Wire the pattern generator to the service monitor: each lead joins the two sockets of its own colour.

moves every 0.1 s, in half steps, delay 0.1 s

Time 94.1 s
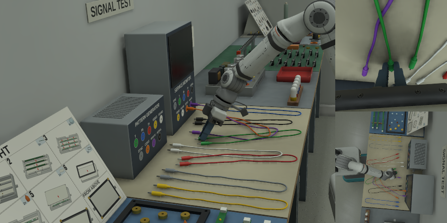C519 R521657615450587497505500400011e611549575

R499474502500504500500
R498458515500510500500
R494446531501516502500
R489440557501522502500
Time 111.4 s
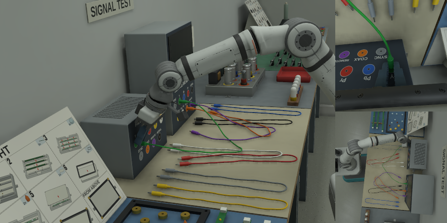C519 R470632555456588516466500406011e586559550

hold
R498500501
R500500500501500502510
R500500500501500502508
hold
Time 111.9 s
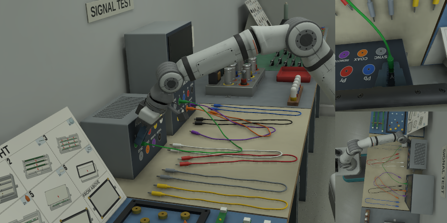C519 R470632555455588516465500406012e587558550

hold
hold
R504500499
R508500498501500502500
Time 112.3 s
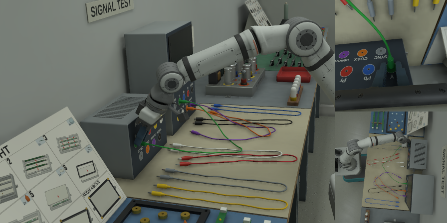C519 R470632555455588517465500406019e587558550

R511500495501500504500
R509500495
hold
R502500499
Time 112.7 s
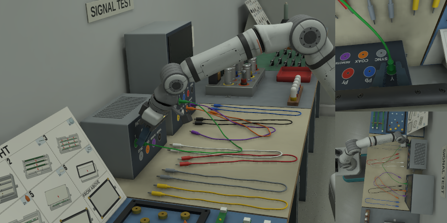C519 R472632555453587517465500406019e589557549

R500500500500498500481
hold
hold
hold
hold
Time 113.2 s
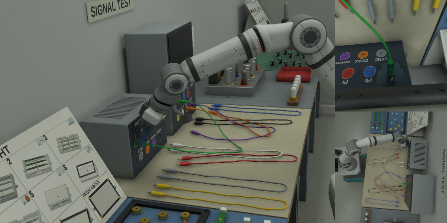C519 R472632555453587517466500406011e590557550

hold
R494500502
R487500506
R483500507
R479500508
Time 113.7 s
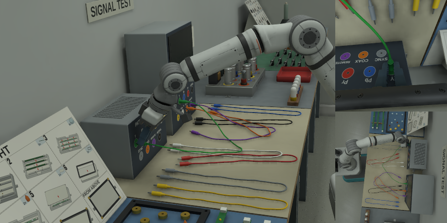C519 R472632555455588516466500406011e589557550

R477500508502500506500
hold
R494500502
R502500499
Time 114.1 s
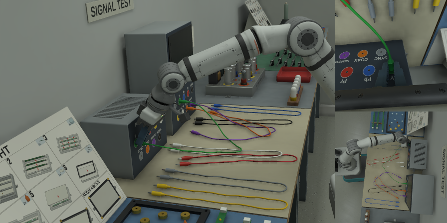C519 R471632555454587516466500406011e588558550

R504500499
hold
hold
R504500499500500500512
hold
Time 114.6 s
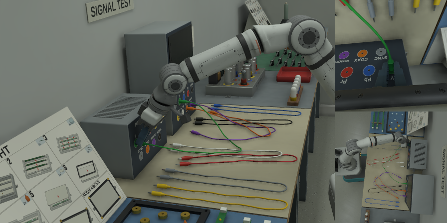C519 R471632555452586517466500406011e589557550

hold
hold
hold
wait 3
R506492498
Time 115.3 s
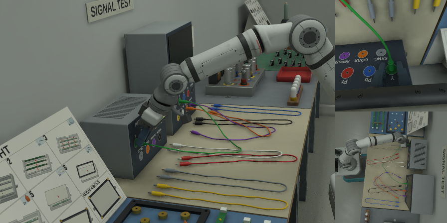C519 R471632555452586517466500406023e589557550

R510482497
R519472501
R526470511
R533480530
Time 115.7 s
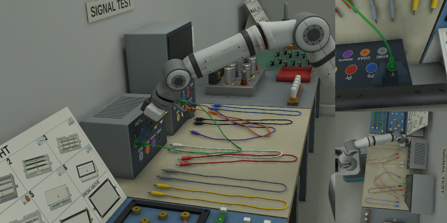C519 R474629555452586517466500406023e592555550

R534498547
R536522563499498498500
R539540574
R541552580
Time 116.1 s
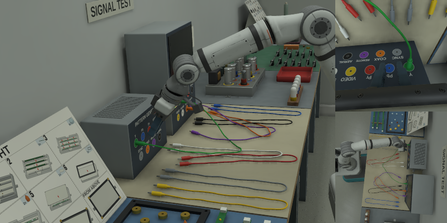C519 R482630566453587516467499406023e598552553

R540558578502498499500
R542558576
R541556574
R535550565500498500500
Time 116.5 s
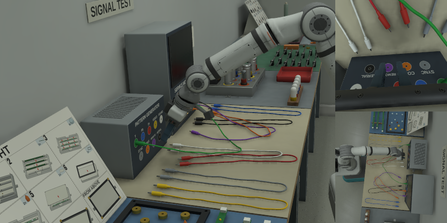C519 R490642582453587516468500405023e601550559

R529542552
R520528536
R512516522
R505508511
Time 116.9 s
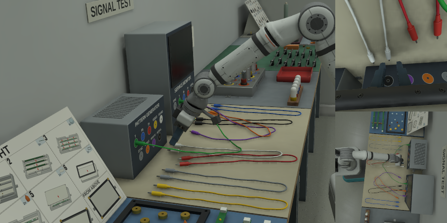C519 R496650592452587515469500405023e601551563

hold
R500498500
hold
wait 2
R500506500
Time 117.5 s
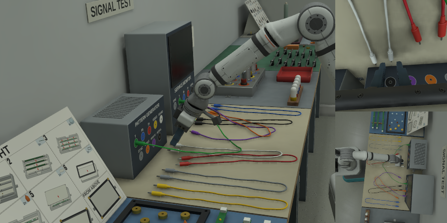C519 R496650593452587515469500405023e601551564

R500512500
R502524499
R501530498
R501528498
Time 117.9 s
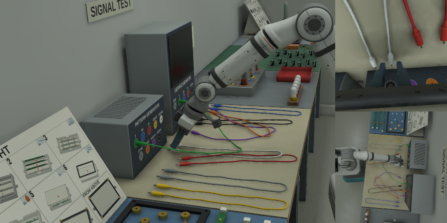C519 R496654593452587516469500405023e600551564

R500518500
R500508500
hold
hold
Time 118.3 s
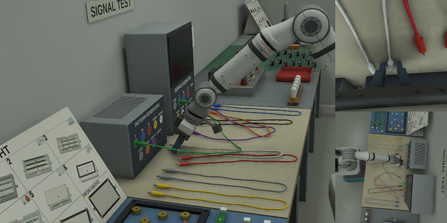C519 R496657593452587516469500405023e598552565

R500498500500500500477
hold
hold
hold
hold
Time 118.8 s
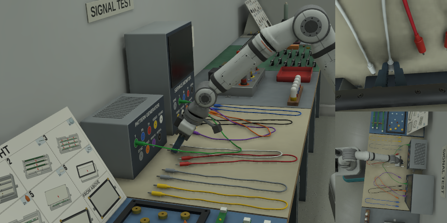C519 R496657593452587516469500405011e598552565

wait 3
R502492501
R502480501500502500500
R501458504
R501442510501502502500
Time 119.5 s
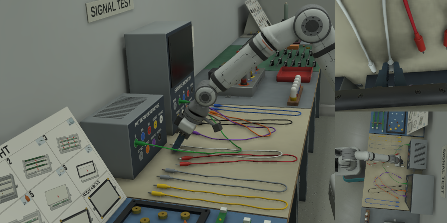C519 R496655593453587516468500405011e599552564

R502426522501504502500
R502418531
R500426531500502500500
R497442528500502500500
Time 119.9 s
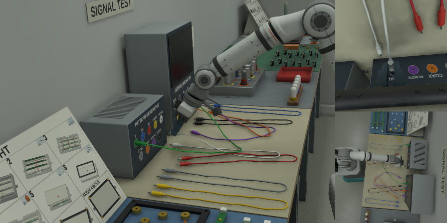C519 R496641597452586517466500406011e605549564

R491466519
R487484514
hold
hold
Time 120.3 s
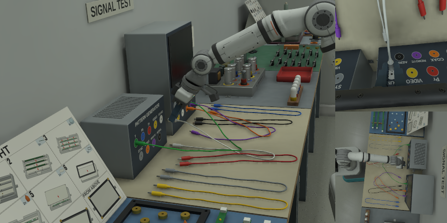C519 R495632602452586517466500406011e606549565

R500500500
hold
hold
R494500502
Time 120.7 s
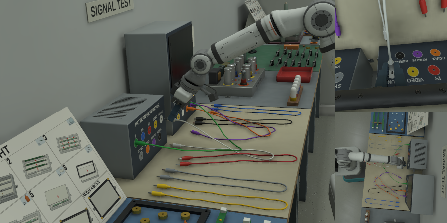C519 R494632602452586517466500406011e606549565

R490500503
R487502506
R487500506
R485500506
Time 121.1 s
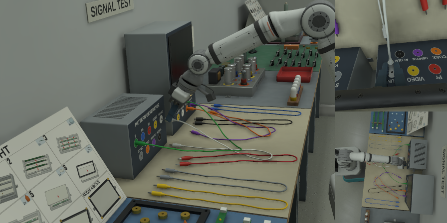C519 R492633603452586517466500406011e604550566

R485498504
R483498507
R481500507501500502500
R479500508
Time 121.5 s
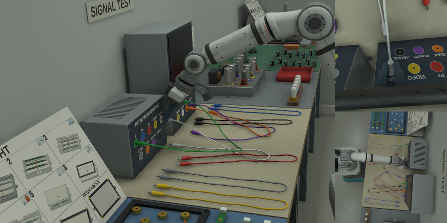C519 R490633604453587517466500406011e602551566

R479500508
hold
hold
R492500502
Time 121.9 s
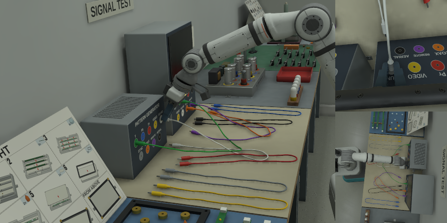C519 R489633604454587517466500406011e600552567

R500500500
R502500499
hold
hold
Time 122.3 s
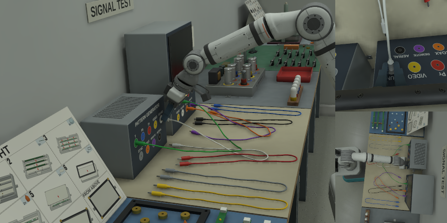C519 R489633604452586517466500406011e601551567

R502500499
R502500499500500500512
hold
hold
hold
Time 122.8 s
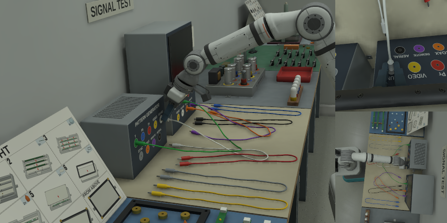C519 R489633604452586517466500406016e601551567

hold
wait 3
R506492498
R512482497
R523470500
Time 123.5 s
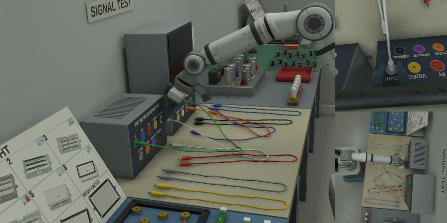C519 R489632604452586517466500406023e602551566

R531470508501500502500
R536480519501498504500
R534498526501498504500
R525524524501498504500
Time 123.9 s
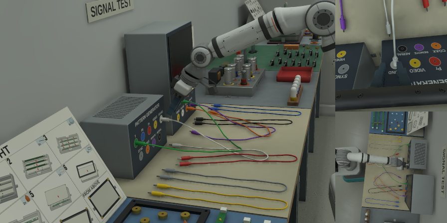C519 R495627605450585518466500406023e608548565

R514548515503498503500
R505572503503498503500
R497586490501498504500
R495584483501498504500
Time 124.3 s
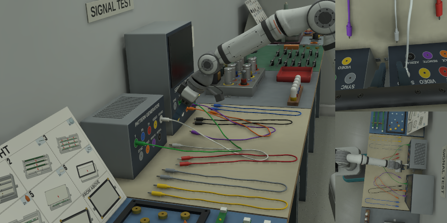C519 R499636609448583518468500405023e609548567

R495570481
R496548485501500502500
R495530489
R498514494
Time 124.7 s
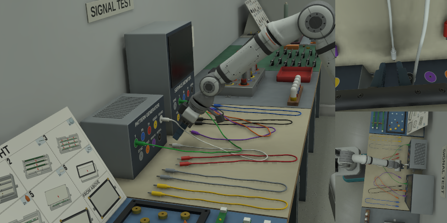C519 R498651605446582518468500405023e603551568

hold
hold
hold
hold
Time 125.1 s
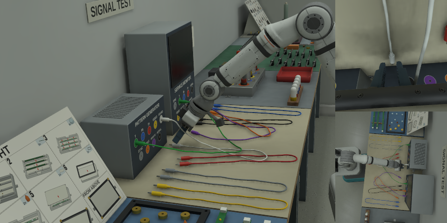C519 R498653604446582518468500405023e602551568

hold
R500506500
R499516498500498500500
R499522496
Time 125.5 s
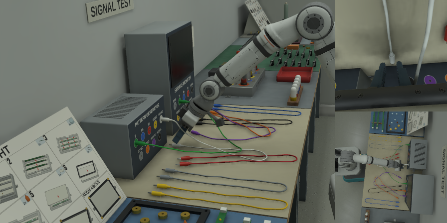C519 R498653604446582518468500405023e602551568

R499520496
hold
R500504500
hold
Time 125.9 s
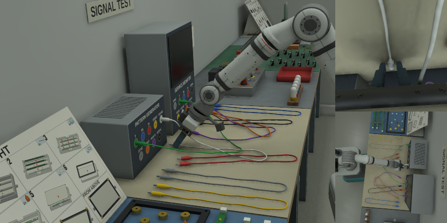C519 R498657604446582517469500405023e600552569

R500500500500500500477
hold
hold
hold
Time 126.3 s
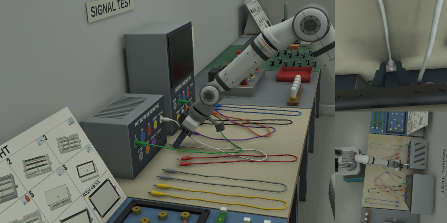C519 R498657604446582517469500405017e600552569

hold
hold
hold
hold
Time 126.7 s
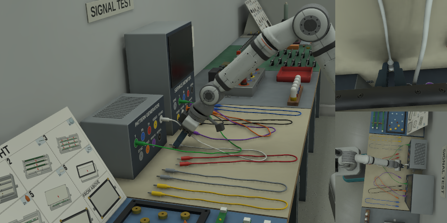C519 R498657604446582517469500405011e600552569

R500488500
R501476504
R506456515
R513442532
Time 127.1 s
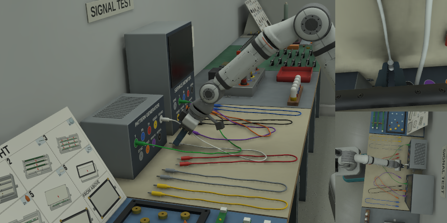C519 R498654604446582517469500405011e601552568

R523434554
R529434575502502501500
R532436587
R535440588500502500500
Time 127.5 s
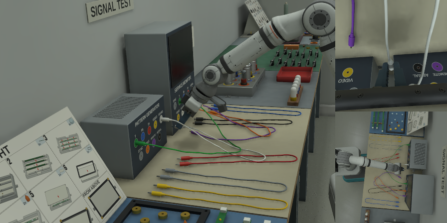C519 R502642615445582518469500405011e608549570

R535442590500502500500
R536446592
R536458594500502500500
R536476594
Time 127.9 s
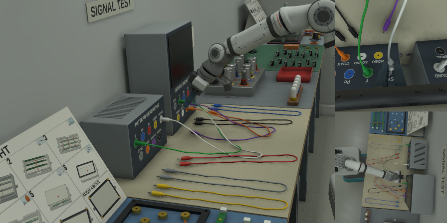C519 R509629634445582518468500405011e613548574

R530498579502502499500
R522518558502502501500
R512542534
R503560518500502500500
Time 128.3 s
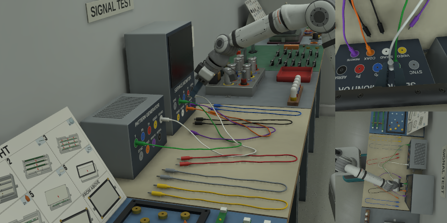C519 R515628650445581519467500406011e613549580

R494568508
R489568505
R489554505
R490534503
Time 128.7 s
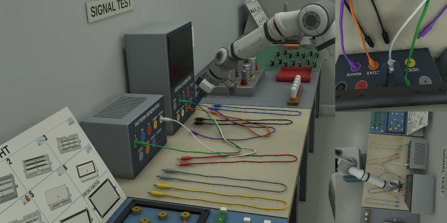C519 R515641653445581520466500406011e609552585

R496514501
hold
R500498500
hold
hold
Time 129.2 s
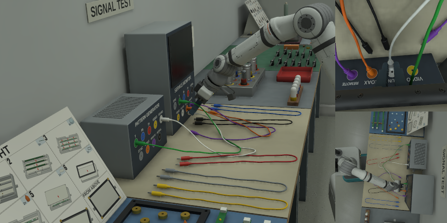C519 R514646653445581520466500406011e607554587

hold
R494500502
R490500503
R488500503
R488500503
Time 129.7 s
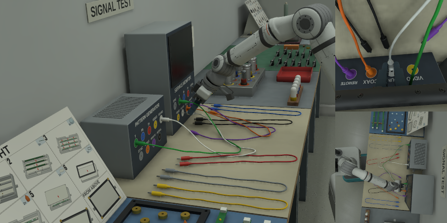C519 R512646654445581520466500406011e606555587

R485500506
R483500507
R481498507
R481498507
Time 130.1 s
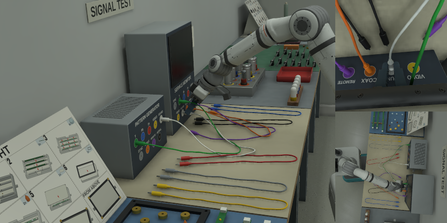C519 R509646655446582520466500406011e604556588

R479500508
R481500505
R483500505
R485500504
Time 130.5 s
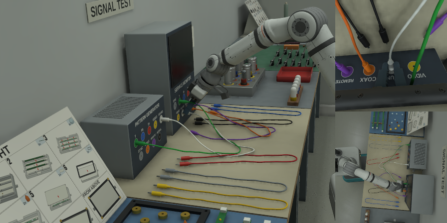C519 R508646655447582519466500406011e603557589

R492500502
R500500500
hold
hold
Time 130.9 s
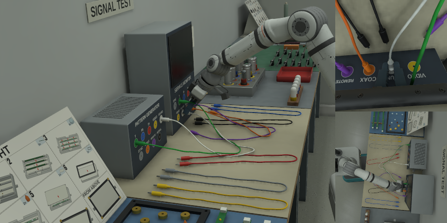C519 R508646655446582520466500406011e603557589

R500498500501500502510
R500498500501500502504
hold
hold
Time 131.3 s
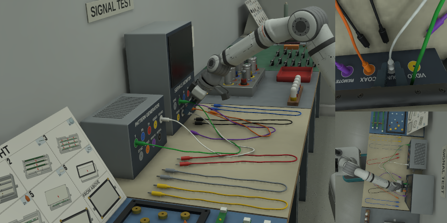C519 R508646655445581520466500406018e603557589

R501502498
hold
hold
hold
